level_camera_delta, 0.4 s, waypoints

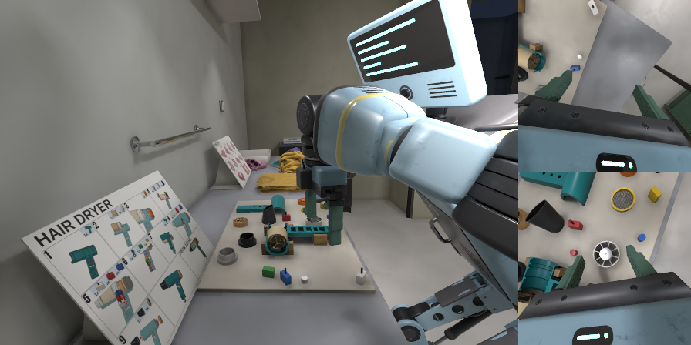R 181 342 849, -25 82 52, 90 0 43, 75. L 111 222 470, 1 100 0, 14 0 -99, 110. Base. Camera 424, -1 23 97, 100 5 0

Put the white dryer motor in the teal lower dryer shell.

R501552499499499499500 B500500500
